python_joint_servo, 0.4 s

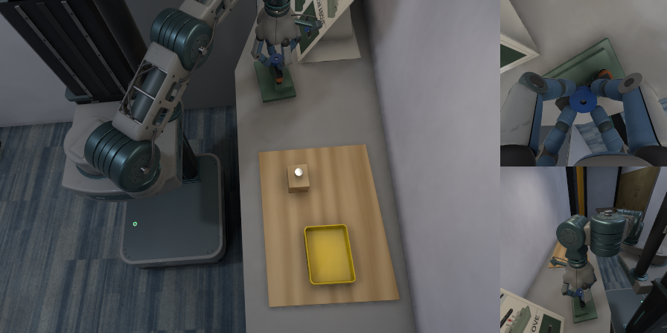R joints -52 -89 56 34 72 90 138, -161 484 100, 0 0 -100, 36 -93 0, 35, tips 0 -28 157, 27 0 158, 0 27 158, -27 0 158. Torso joints 559. Base. Camera 484 412 810, -41 -3 -91, 6 100 -6
arm.servo_j([-0.912, -1.549, 0.983, 0.587, 1.262, 1.572, 2.404])
arm.gripper.move(0.035)
arm.move_thumb(0.000, -0.028, 0.157)
arm.move_index(0.027, 0.000, 0.158)
arm.move_middle(0.000, 0.027, 0.158)
arm.move_ring(-0.027, 0.000, 0.158)
torso.move(0.559)
base.move(0.000, 0.000, 0.000)

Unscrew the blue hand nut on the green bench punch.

arm.servo_j([-0.914, -1.547, 0.983, 0.588, 1.261, 1.572, 2.405])
arm.gripper.move(0.017)
arm.move_thumb(0.000, -0.019, 0.154)
arm.move_index(0.012, 0.000, 0.151)
arm.move_middle(0.000, 0.012, 0.151)
arm.move_ring(-0.012, 0.000, 0.151)
